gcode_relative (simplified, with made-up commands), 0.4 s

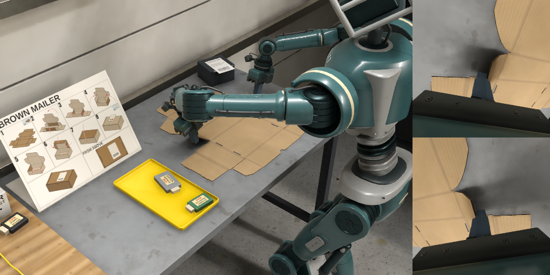R 524 -174 37, 1 23 -97, 0 -97 -23, 0. L 525 184 38, 0 -24 -97, 0 -97 24, 0. Base. Camera -490 1277 1120, 54 -61 -59, -76 -65 -1

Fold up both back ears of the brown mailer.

T1 G91 G1 X0.5 Y38.5 Z23.1 A3.1 B0.1 C-0.2 S0.3
T2 G91 G1 X-0.5 Y-39.0 Z22.2 A-3.0 B-0.6 C-0.3 S0.0
